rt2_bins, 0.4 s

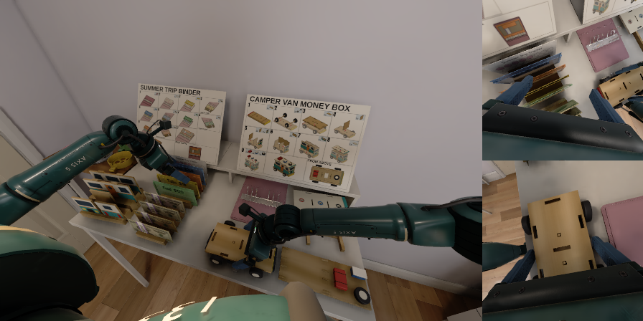R 359 90 33, 0 51 -86, 100 -1 0, 110. L 469 346 185, 38 -31 -87, -60 -80 2, 110. Base. Head 16 39. Camera 112 24 571, 75 22 -62, 28 -96 0

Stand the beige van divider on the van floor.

0 128 116 150 128 128 126 1 124 141 127 129 130 156 26 128 128 128 128 128
